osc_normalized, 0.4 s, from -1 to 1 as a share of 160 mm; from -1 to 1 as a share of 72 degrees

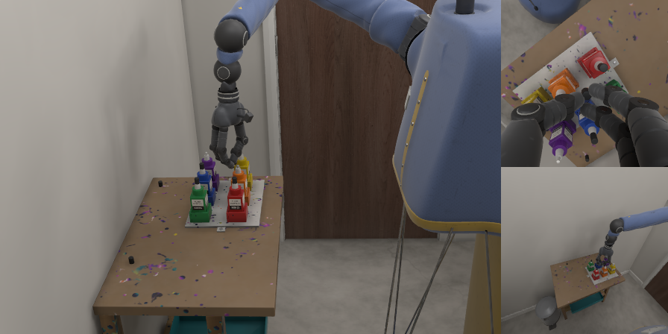R 629 -200 177, 4 9 -100, 63 77 9, 0, tips 0 -11 176, 15 15 179, -15 5 176. Base. Camera 412 1325 946, 9 -88 -46, -100 -7 -6

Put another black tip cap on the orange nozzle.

[-0.065, -0.247, -0.062, 0.008, -0.003, 0.000, 1.00, 0.000, 0.000, 0.000, 0.000, 0.000, 0.000, 0.000, 0.000, 0.000, 0.000, 0.000, 0.001]
